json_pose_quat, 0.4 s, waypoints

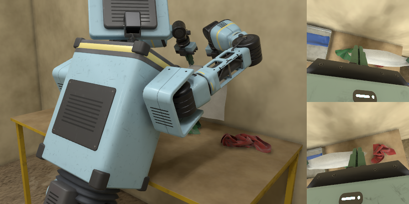R 655 -101 1173, 58 -1 -82, -1 -100 0, 3. L 657 86 1174, 57 -2 -82, -2 -100 1, 2. Base. Camera -677 -756 1366, 74 62 -26, 64 -77 1
{"right": {"position": [0.655, -0.101, 1.173], "rotation": [0.002, 0.953, -0.007, 0.303], "gripper": 0.003}, "left": {"position": [0.657, 0.086, 1.174], "rotation": [0.008, 0.955, -0.007, 0.298], "gripper": 0.002}, "base": [0.000, 0.000, 0.000]}

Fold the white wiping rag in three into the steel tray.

{"right": {"position": [0.655, -0.102, 1.173], "rotation": [0.003, 0.953, -0.008, 0.303], "gripper": 0.005}, "left": {"position": [0.657, 0.087, 1.174], "rotation": [0.006, 0.955, -0.007, 0.298], "gripper": 0.000}}
